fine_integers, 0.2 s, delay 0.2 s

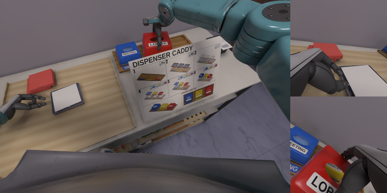R 682 -35 191, 1 0 -100, 99 14 1, 96, tips 15 -23 117, 21 115 119, 4 115 121. L 376 513 54, 41 -69 -59, -86 -51 0, 6, tips 15 -31 125, 16 -62 126, 6 -44 74. Base. Camera 123 3 565, 51 2 -86, 4 -100 0
68244,-3506,19079,20608,23679,91,9600,1485,-2280,11725,2125,11496,11924,421,11492,12111,37629,51288,5443,21421,-12216,10841,635,1531,-3144,12479,1562,-6197,12554,646,-4361,7399,0,0,0

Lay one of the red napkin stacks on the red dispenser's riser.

68235,-3551,19137,20639,23671,93,9600,1418,-1768,11936,2101,11009,12126,477,10884,12217,37754,50824,8226,23340,-13572,8011,643,1556,-3099,12477,1568,-6270,12610,641,-4368,7349,-2,-1,2
